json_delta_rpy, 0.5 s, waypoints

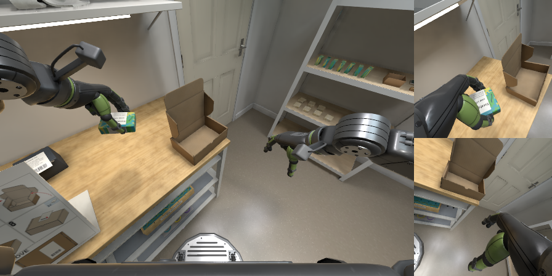R 352 -237 1035, -8 -3 -100, 94 34 -8, 91, tips 15 -6 124, 24 100 126, 6 99 125, -10 40 66, -21 40 59. L 394 234 1170, 6 -22 -97, -96 -27 0, 57, tips 14 -11 124, 23 -83 126, 7 -83 125, -10 -43 56, -22 -42 51. Base. Head 0 48. Camera 101 0 1423, 67 0 -74, 0 -100 0

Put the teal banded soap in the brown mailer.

{"right": {"position": {"x": -0.4, "y": -0.5, "z": -0.2}, "rotation": {"roll": 0.1, "pitch": 0.0, "yaw": 0.0}, "grip": 0.94, "thumb": {"thumb_x": 0.1, "thumb_y": 0.1, "thumb_z": 0.0}, "index": {"index_x": -0.1, "index_y": -0.3, "index_z": -0.4}, "middle": {"middle_x": 0.0, "middle_y": 0.2, "middle_z": 0.0}, "ring": {"ring_x": -0.1, "ring_y": -0.2, "ring_z": -0.2}, "little": {"little_x": 0.3, "little_y": 0.0, "little_z": 0.1}}, "left": {"position": {"x": 50.5, "y": -108.4, "z": -15.2}, "rotation": {"roll": -2.2, "pitch": -0.2, "yaw": 5.0}, "grip": 0.44, "thumb": {"thumb_x": 3.0, "thumb_y": -21.0, "thumb_z": -3.0}, "index": {"index_x": -0.7, "index_y": 10.1, "index_z": -0.7}, "middle": {"middle_x": 0.5, "middle_y": 10.8, "middle_z": -2.6}, "ring": {"ring_x": -0.4, "ring_y": 0.5, "ring_z": -0.1}, "little": {"little_x": 0.7, "little_y": 0.8, "little_z": 0.5}}}
